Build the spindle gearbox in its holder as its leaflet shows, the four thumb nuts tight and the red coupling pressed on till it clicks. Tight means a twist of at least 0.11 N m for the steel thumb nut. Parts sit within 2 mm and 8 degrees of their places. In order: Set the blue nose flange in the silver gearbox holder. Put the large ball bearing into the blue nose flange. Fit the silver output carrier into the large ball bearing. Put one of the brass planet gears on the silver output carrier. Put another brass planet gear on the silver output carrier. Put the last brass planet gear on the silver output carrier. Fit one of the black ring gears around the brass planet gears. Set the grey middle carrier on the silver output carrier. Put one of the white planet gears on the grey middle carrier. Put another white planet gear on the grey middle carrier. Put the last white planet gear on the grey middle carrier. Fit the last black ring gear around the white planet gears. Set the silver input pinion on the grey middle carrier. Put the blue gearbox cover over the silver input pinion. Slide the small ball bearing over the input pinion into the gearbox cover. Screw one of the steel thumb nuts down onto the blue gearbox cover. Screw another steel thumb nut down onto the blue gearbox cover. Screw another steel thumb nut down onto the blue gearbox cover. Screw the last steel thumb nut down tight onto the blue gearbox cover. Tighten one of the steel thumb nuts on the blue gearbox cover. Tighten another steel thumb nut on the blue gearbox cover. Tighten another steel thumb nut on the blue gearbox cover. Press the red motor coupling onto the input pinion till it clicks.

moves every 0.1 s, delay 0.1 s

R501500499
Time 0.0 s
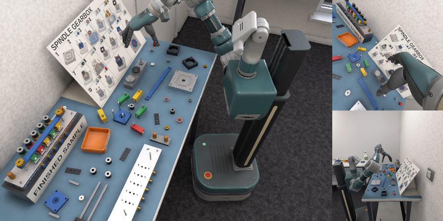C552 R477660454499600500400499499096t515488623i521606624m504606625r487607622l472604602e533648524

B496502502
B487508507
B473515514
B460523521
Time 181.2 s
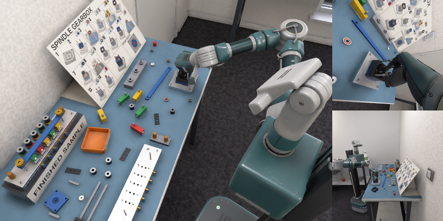C552 R522709470518590540413496548007t515531624i516562625m507544568r490541560l479540555e617653454

Rm500500502r500500503l500499503
Rt500499500i500501500m499500502
Rm499500502r500500502
Rm500500502r500500502l500500502
Rm500500502
Rm500500502r500499501
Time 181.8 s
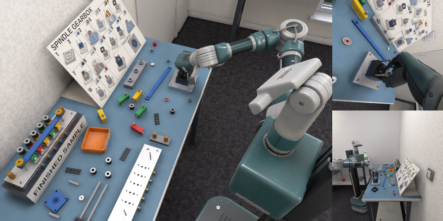C552 R522709470518590540413496548011t515529624i515565625m506544572r490541565l478539559e617653454

R500494499t500499500i500501500r500499501
R500484498m500500501
R497473493500498500500t500499500
R491466484500496500500
R481467471499494501500
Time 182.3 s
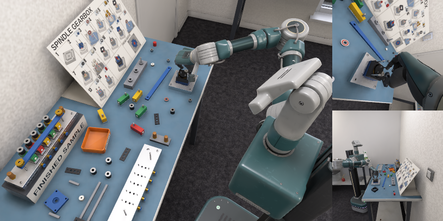C552 R522703469518590540412496548012t515528624i515566625m506544574r490540566l478539560e617652454

R471474456498491501500e473476499
R465485446497488500500e465475499
R462493442497487500500e459477498
R462498441496487501500e456482496
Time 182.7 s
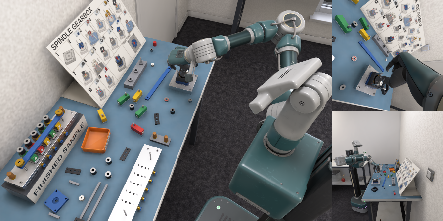C552 R512693454512591540407496537012t515528624i515566625m506544574r490540566l478539560e607643453

R462499441496487501500e454484494
R462499441496487501500e452486491
R461499442496487500500e451488489
R461499441496487500500e450490486
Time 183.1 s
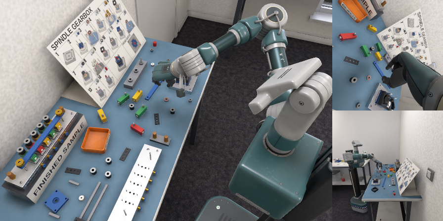C552 R496692430505593537402497520012t515528624i515566625m506544574r490540566l478539560e588636451

R461499442497487500500e450493483
R461499441497487501500e451495481
R461499442496487500500e452498478
R461499441496487500500e453500476
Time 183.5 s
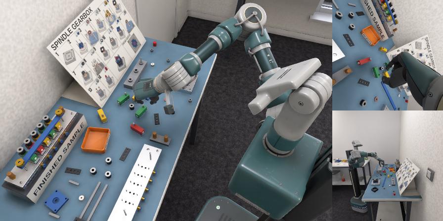C552 R479692407499594533400498502012t515528624i515566625m506544574r490540566l478539560e567632444

R460500441496487500500e454502473
R460499441496487500500
R460499442497487500500
R460500442497487500500
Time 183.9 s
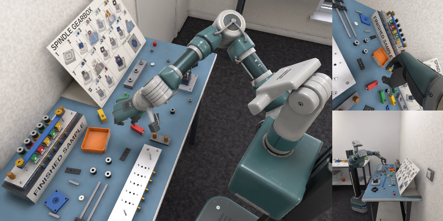C552 R463693383495596527401499484012t515528624i515566625m506544574r490540566l478539560e548632433

R460501442497487500500
R460503441496487499500
R460506441497487499500e460529460
R461513444497487499500e462535458
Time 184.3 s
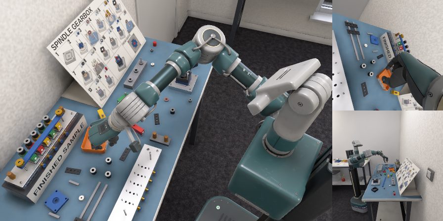C552 R447693360492597522406500467012t515528624i515566625m506544574r490540566l478539560e531637418

R463521448497488500500e467536457
R469527456497490500500
R476533465498492500500
R484534477499494501500e486537478
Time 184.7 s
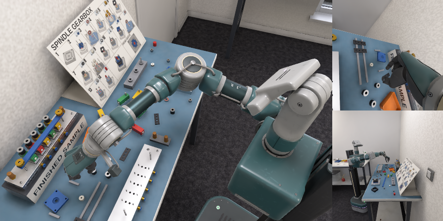C552 R433701338492598516412500452012t515528624i515566625m506544574r490540566l478539560e518650400

R490533487e491534487
R496527495500499501500
R499519498
R501511499
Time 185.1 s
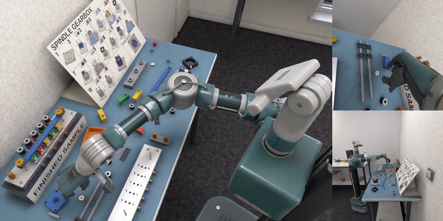C552 R428714331491598515415500447012t515528624i515566625m506544574r490540566l478539560e514662393

R501505500
hold
hold
hold
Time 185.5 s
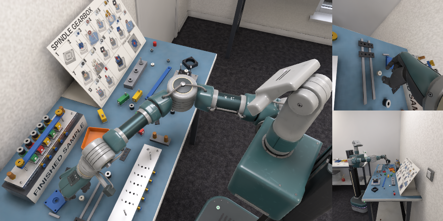C552 R428717331490598515415500447012t515528624i515566625m506544574r490540566l478539560e514663393

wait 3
R501500500
hold
R502501501
hold
R502500501
hold
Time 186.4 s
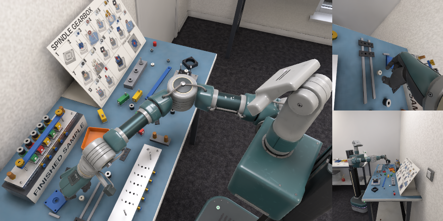C552 R428717331490598515415500447012t515528624i515566625m506544574r490540566l478539560e514663394

hold
R501506498
R501514497
R501518497e498517497
R501516499e499521500
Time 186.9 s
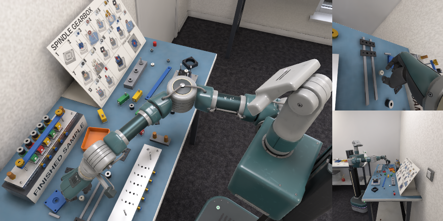C552 R428721331490598515415500447012t515528624i515566625m506544574r490540566l478539560e514664393

R501512500499499500500e499519500
R501509500
R501504500500500500500
hold
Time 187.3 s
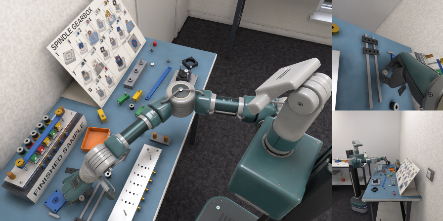C552 R428725331491599514415500447012t515528624i515566625m506544574r490540566l478539560e514671393

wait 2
Rt500504500i500495500
hold
Rt500504500i500495500
Rt501501500i501496499
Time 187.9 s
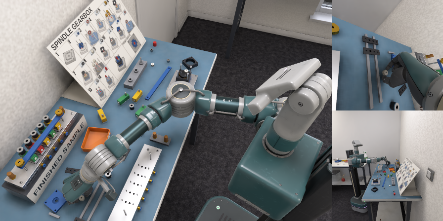C552 R428725330491598515415500447009t515531624i515565626m506544574r490540566l478539560e514671393

Rt501505499i502491498m500500498r500500498l501501498
Rt501506499i502491498m500500497r500500497l501501497
Ri501493498m500500497r500500497
Rt500505499i500493498m500500497r500500497l500500498
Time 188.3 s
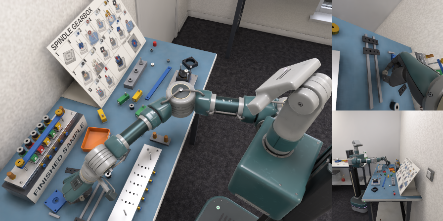C552 R428725330491598515415500447004t515533624i516561625m506544572r490540564l479540558e514671393

Rm500500497r500500497l500500498
Rt500506498m500500497r500500497l500500498
Rm500500497r500500497l501501498
Rm500500497r500501498l500501498
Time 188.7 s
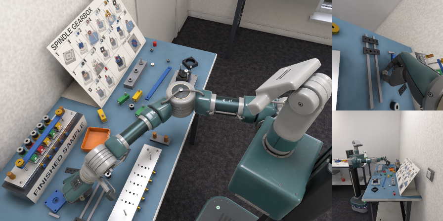C552 R428725330491598515415500447004t515534624i516560625m507544568r490540561l479540555e514671393

hold
R501498500
R502490500m500500499r499501499l500501499
R503478502500501500500t500504499i501494499
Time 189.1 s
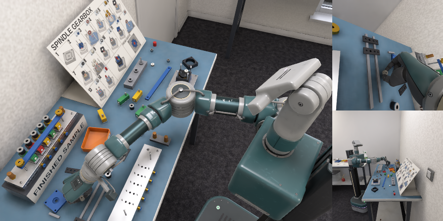C552 R428725331491598515415500447004t515534624i516561625m507544566r490541559l478541553e514671393

R508467511500504500500t500502499i500496499m500500501r500501500
R516464523500508500500r500500501l501499501
R526468538500513500500t500503499m500500502r500500502l501499502
R534475550500518500500i500497499
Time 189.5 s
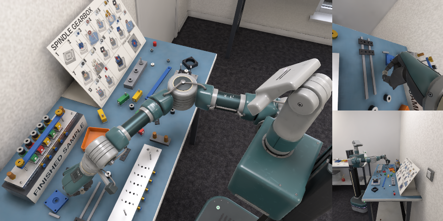C552 R430715335492598515413500451005t515533624i516560625m507544566r490542558l478541553e515664398

R538484558500521499500t501505499i501496499
R540489560500522499500
R540493560501522499500t501506499i501495499m500500499r500500499l500500499e532491546
R540493560501522499500t500506499i501494498r500501498e534492542
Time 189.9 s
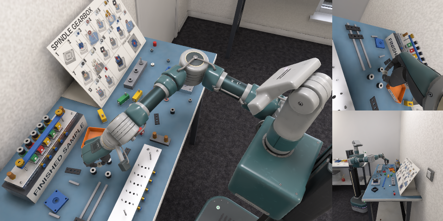C552 R444707356495599516403499476004t516533624i516560625m507544567r490542560l479541554e525655418

R540494560501522499500i501493498m500500498l500500498
R540493560500522499500
R540493559500522499500t500507498r500500499
R539493560500523498500
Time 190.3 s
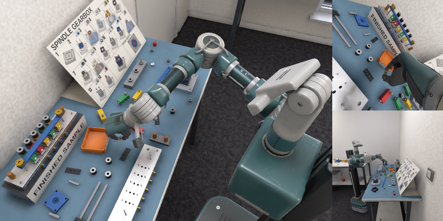C552 R460704381500599517400499506004t515533624i516560625m507544565r490542558l478541553e540652435

R539494559501523498500
R539494559501522499500
R539493559501522499500
R539493560500522499500
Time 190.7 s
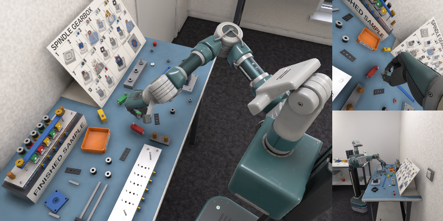C552 R476701405505599516407499536004t515534624i516560625m507544565r490542558l478541552e557650446

R538493560500522499500
R538493559501522499500
R538493559501522499500
R538492559501522499500
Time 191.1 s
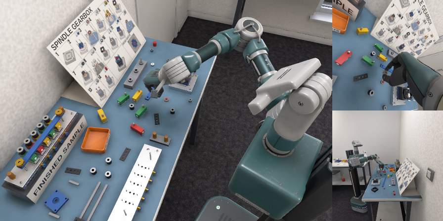C552 R492698429510599513422500562004t515534624i516560625m507544565r490542558l478541552e576651454

R537492558500522499500t501505499i500495499
R536493556500521499500t501506498i500494498
R532495550501518500500i501493498e532504502
R528496543501516500500t501505499i501494498e528503501
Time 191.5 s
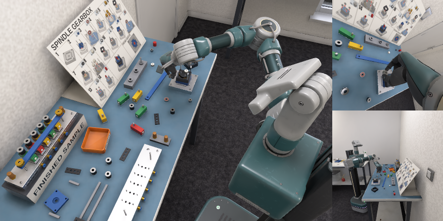C552 R507696453514599509444501583004t516534624i515560626m507544565r490542558l478541552e593653457

R523501534501513500500i501495499m500500501r500500501l500500501e520503500
R518506526500510499500t500503499i500496499
R510510515501506499500t500504499m500500502r500499502l501500502
R505510506501503500500t500503499
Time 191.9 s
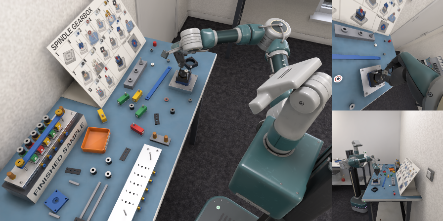C552 R517696468516599506460500592004t516533624i516561626m507544566r490542558l478541553e602654457

R501507500t500504499
R501502499
R500500499
hold
